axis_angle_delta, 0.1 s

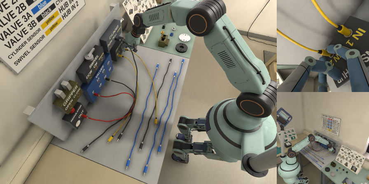R 636 -256 64, 42 0 -91, 91 0 42, 29, tips 0 28 101, 17 9 146, -17 9 146. Base. Camera 312 435 787, 17 -49 -86, -94 -34 1

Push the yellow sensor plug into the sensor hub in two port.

position: -0.1 0.0 0.0; gripper: 2.9; thumb: 0.0 0.0 0.2; index: -0.1 0.0 0.0; middle: 0.0 0.0 0.0
base: 0.0 0.0 0.0
